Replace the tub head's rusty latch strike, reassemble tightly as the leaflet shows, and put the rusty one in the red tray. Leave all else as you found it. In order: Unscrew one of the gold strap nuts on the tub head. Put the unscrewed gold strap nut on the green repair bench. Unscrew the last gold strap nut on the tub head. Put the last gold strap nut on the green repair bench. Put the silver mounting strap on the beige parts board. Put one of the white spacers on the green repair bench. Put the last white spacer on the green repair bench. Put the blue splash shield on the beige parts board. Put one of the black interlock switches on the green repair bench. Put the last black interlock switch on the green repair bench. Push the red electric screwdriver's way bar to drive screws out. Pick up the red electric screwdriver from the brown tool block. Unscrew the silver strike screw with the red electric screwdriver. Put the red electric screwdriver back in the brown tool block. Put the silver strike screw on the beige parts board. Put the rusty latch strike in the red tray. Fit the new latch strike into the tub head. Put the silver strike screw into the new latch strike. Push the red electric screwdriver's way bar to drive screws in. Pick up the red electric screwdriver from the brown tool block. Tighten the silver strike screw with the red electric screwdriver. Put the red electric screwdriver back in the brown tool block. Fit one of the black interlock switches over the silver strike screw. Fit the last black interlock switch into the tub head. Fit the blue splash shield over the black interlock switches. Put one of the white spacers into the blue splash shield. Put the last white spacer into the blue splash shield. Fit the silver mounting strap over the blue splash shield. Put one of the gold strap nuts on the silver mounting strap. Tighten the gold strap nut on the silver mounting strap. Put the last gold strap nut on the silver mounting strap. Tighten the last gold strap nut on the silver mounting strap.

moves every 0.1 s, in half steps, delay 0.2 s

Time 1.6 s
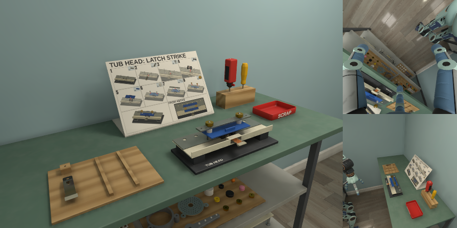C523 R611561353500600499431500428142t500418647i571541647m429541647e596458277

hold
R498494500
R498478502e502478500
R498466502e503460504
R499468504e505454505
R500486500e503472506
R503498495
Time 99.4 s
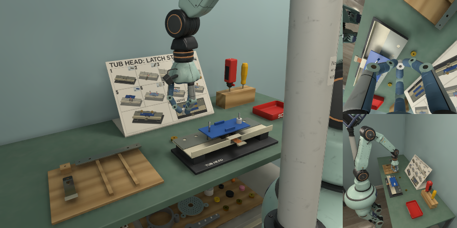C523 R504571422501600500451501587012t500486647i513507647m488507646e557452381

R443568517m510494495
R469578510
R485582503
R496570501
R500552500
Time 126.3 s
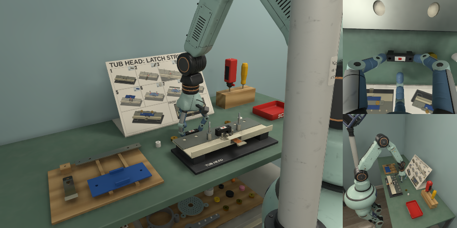C523 R512601448496600508400496500059t500457646i535522647m476514644e546467403

Rt500502500
Rm497502500
hold
R500496500
R500476500
R500452500
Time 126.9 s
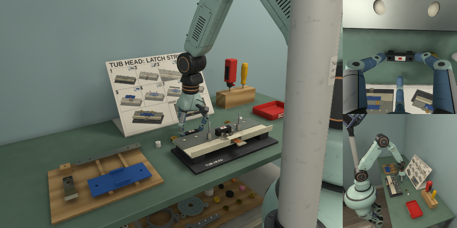C523 R512601448496600508400496500071t500456646i538522647m463522646e546467403

R500426498
R503410496t500499500i501500500m498501501
R517410487
R536418475500500502500
R563440454502502502500
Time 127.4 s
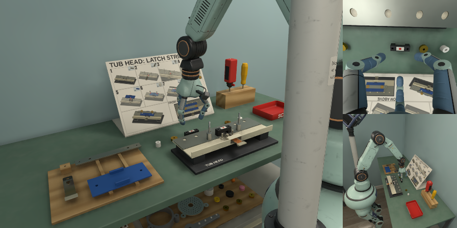C523 R512586447496600509400496500072t500456646i538522647m462522646e552460395

R587470436504502503500
R594494432505502503500
R584508438504502503500
R553528460502502500500
R522540484
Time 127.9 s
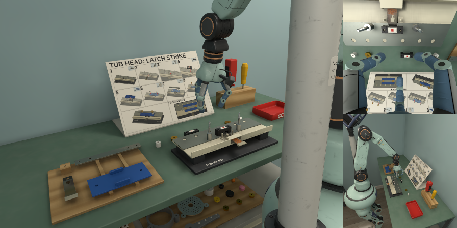C523 R530573434493599512400493501074t500455646i539522647m461523647e569448376

R505530497
hold
hold
hold
R500514502t500501500i498499499m502499499
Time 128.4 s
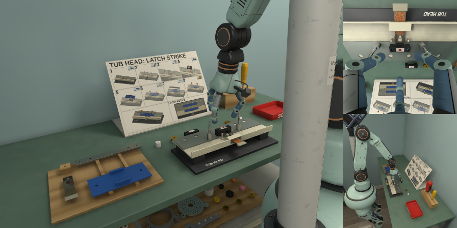C523 R537579429493599513400492501074t500455646i539522647m461523647e570448375

R498530502i499500500m501499500
R498538502
R500536500
R500530500
R500520500
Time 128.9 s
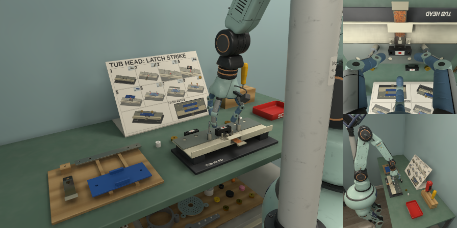C523 R537585429493599513400493501072t500456646i538522647m462522647e567450380

R500510500
hold
hold
Rt500505500i496497500m505497500
Rt500503500i496498499m505497499
Rt500504500i496498500m504498500
